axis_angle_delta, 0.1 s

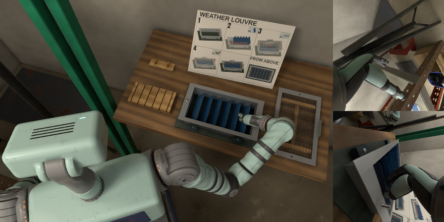R 211 -604 927, 51 -24 -82, 53 84 8, 20, tips 12 23 104, 18 56 105, 4 56 105. L 342 207 738, -46 74 -49, -87 -27 40, 81, tips 13 10 103, 18 -89 104, 3 -90 105. Base. Camera -167 -179 1968, 44 -9 -89, -28 -96 -5

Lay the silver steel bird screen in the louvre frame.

right position: -0.2 -0.5 1.8; rotation: -0.04 1.00 0.00 1.6; gripper: 2.9; thumb: 0.0 -0.8 0.1; index: 0.0 0.0 0.0; middle: 0.0 0.0 0.0
left position: 0.0 -0.1 0.0; rotation: 0.94 -0.33 -0.06 0.1; thumb: 0.0 0.0 0.0; index: 0.0 0.0 0.0; middle: 0.0 0.0 0.0
base: 0.0 0.0 0.0
